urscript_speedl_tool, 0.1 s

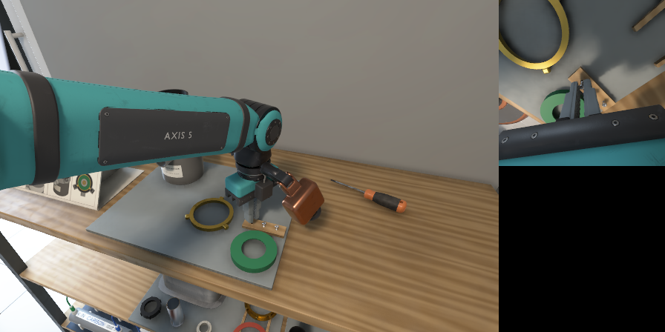R 7 416 427, -1 100 0, 75 0 66, 8. Base. Camera 461, 0 55 83, 100 0 0

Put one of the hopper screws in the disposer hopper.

speedl(in_tool([0.084, -0.008, -0.135, 0.00, 0.00, 0.00]), a=5)
rq_move(255)
set_base([0.000, 0.000, 0.00])
